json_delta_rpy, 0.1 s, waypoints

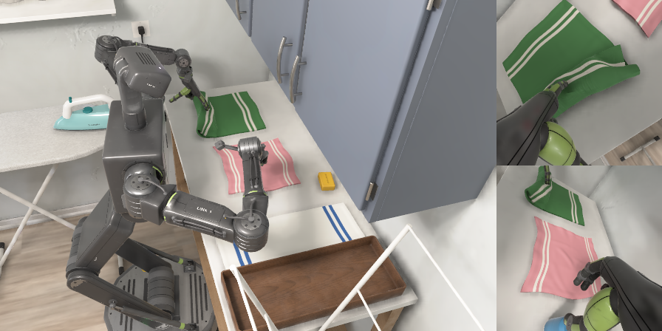R 378 25 151, 0 -1 -100, 35 94 -1, 45, tips 15 17 124, 23 76 125, 6 77 125, -10 40 66, -21 39 60. L 156 537 80, -50 -7 -86, -86 -12 50, 96, tips 11 16 121, 27 -145 94, 3 -158 96, -10 -40 66, -21 -39 59. Base. Camera 189 -1082 1228, 12 72 -68, 99 -13 4

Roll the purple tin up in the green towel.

{"right": {"position": {"x": 0.6, "y": 1.1, "z": 0.0}, "rotation": {"roll": 0.1, "pitch": 0.0, "yaw": -0.1}, "thumb": {"thumb_x": -0.3, "thumb_y": -0.2, "thumb_z": 0.3}, "index": {"index_x": 0.3, "index_y": 0.0, "index_z": 0.4}, "middle": {"middle_x": 0.0, "middle_y": 0.2, "middle_z": 0.1}, "little": {"little_x": 0.2, "little_y": 0.0, "little_z": 0.1}}, "left": {"position": {"x": 32.0, "y": 5.3, "z": -13.5}, "rotation": {"roll": -0.9, "pitch": 3.1, "yaw": -0.3}, "index": {"index_x": -0.1, "index_y": 1.1, "index_z": 1.7}, "middle": {"middle_x": 0.9, "middle_y": 4.5, "middle_z": 5.9}, "little": {"little_x": -0.6, "little_y": 0.3, "little_z": 0.2}}, "base": {"forward": 0.1, "left": 0.0, "turn_left": 0.0}}
